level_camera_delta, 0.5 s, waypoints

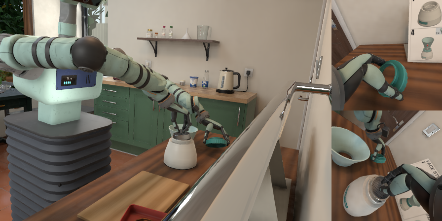R 73 285 942, 9 100 -3, 97 -8 22, 6, tips 12 30 104, 18 48 106, 3 49 105. L 237 360 1043, 1 79 -62, -100 0 -2, 81, tips 12 11 103, 18 -89 104, 3 -86 106. Base. Camera 417, 1 22 98, 100 -6 0

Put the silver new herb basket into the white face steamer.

R506505496512490515494t501511496i499493497m500496498 L500500500500500500491t501486503i499505501m501504500 B500500500
